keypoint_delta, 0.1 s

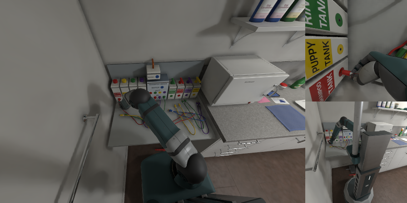R -326 760 637, -75 19 63, 26 96 2, 0, tips 18 39 124, 20 57 125, 6 44 72. Base. Head -10 49. Camera 1661, 0 76 65, 100 0 0

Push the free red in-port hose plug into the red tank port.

R499499504502500502502500502t501526488i501475487m500500497 B500500500 E499500
